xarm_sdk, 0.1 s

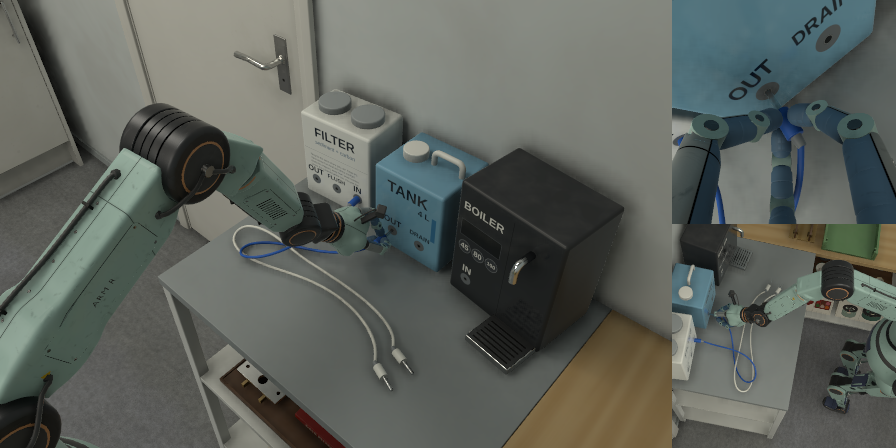R 671 200 56, 75 6 -66, -56 -47 -68, 9, tips 0 -10 143, 13 5 145, -13 5 145. Camera 132 -526 943, 38 63 -68, 83 -55 -4
arm.set_servo_cartesian([671.1, 200.0, 56.4, -133.9, -18.6, -68.6])
arm.set_gripper_position(55)
arm.move_thumb(0.0, -10.3, 143.4)
arm.move_index(12.6, 5.0, 144.6)
arm.move_middle(-13.1, 4.7, 145.0)

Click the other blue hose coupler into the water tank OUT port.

arm.set_servo_cartesian([680.0, 202.2, 56.3, -133.9, -18.5, -68.5])
arm.set_gripper_position(0)
arm.move_thumb(0.0, -4.9, 140.9)
arm.move_index(-12.4, -2.2, 128.7)
arm.move_middle(13.9, -2.3, 128.1)
